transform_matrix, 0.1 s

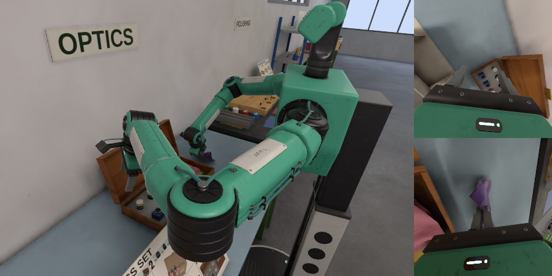R 514 -262 64, -8 -57 -82, -12 -81 57, 4. L 551 366 332, 31 0 -95, 68 -70 22, 74. Base. Camera 142 883 829, 25 -84 -48, -95 -32 6
right matrix: 0.989 -0.123 -0.079 0.514 -0.146 -0.811 -0.566 -0.262 0.006 0.572 -0.820 0.064; gripper: 0.004
left matrix: 0.668 0.676 0.311 0.551 0.712 -0.702 -0.005 0.366 0.215 0.224 -0.951 0.332; gripper: 0.074
base: 0.000 0.000 0.000

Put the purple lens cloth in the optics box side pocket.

right matrix: 0.989 -0.115 -0.089 0.514 -0.146 -0.743 -0.653 -0.255 0.009 0.659 -0.752 0.066; gripper: 0.000
left matrix: 0.668 0.676 0.310 0.551 0.712 -0.702 -0.005 0.366 0.215 0.224 -0.951 0.332
